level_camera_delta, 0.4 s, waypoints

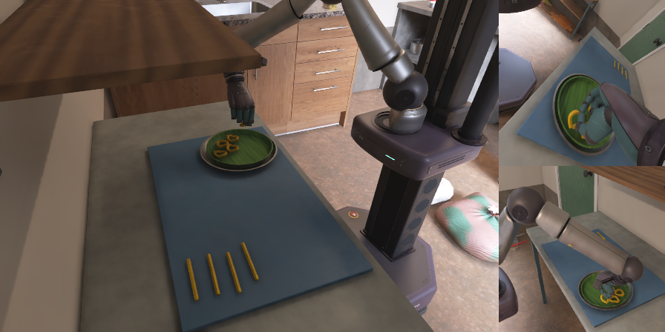R -13 517 933, 0 100 0, 33 0 -94, 0, tips 17 38 107, 19 51 108, 6 44 69, -10 41 62, -21 40 56. Base. Camera 586, 0 59 81, 100 1 0

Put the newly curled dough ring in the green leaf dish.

R500511497500500500500t501502499i501498499m500500501r500500500l501500501 B500501500
